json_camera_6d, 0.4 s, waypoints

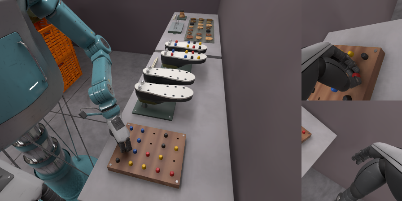R -195 190 308, 1 73 68, 94 22 -26, 96, tips 15 -12 123, 21 106 124, 4 106 125. L -109 177 651, 1 73 68, -65 -51 56, 8, tips 15 -36 124, 24 -58 126, 7 -59 125. Base. Camera 586, -1 -73 -68
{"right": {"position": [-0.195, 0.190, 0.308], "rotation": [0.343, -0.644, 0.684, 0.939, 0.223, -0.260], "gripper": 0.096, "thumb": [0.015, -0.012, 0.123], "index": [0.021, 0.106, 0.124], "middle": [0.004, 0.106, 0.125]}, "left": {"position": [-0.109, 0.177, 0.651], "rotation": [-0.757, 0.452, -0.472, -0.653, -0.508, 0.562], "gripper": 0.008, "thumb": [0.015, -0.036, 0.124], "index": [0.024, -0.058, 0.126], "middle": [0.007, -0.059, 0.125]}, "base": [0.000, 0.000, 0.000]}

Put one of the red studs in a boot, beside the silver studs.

{"right": {"position": [-0.194, 0.190, 0.308], "rotation": [0.342, -0.644, 0.684, 0.939, 0.223, -0.260], "gripper": 0.096, "thumb": [0.015, -0.012, 0.123], "index": [0.021, 0.106, 0.124], "middle": [0.004, 0.106, 0.125]}, "left": {"position": [-0.109, 0.175, 0.649], "rotation": [-0.757, 0.452, -0.471, -0.653, -0.508, 0.562], "gripper": 0.000, "thumb": [0.015, -0.043, 0.122], "index": [0.023, -0.054, 0.124], "middle": [0.006, -0.056, 0.124]}, "base": [0.000, 0.000, 0.000]}
